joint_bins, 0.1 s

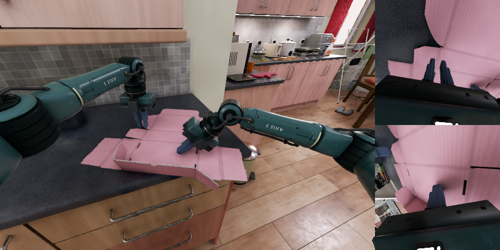R joints 75 47 -73 109 -88 57 -112, 476 -65 16, 21 64 -74, -10 -74 -66, 0. L joints 98 1 -93 34 -83 96 -164, 613 63 51, -1 0 -100, -31 -95 0, 14. Torso joints 318. Base. Camera 115 -17 356, 82 -16 -55, -19 -98 0

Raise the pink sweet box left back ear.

128 128 128 128 128 128 128 1 127 134 129 133 128 126 127 120 128 128 128 128
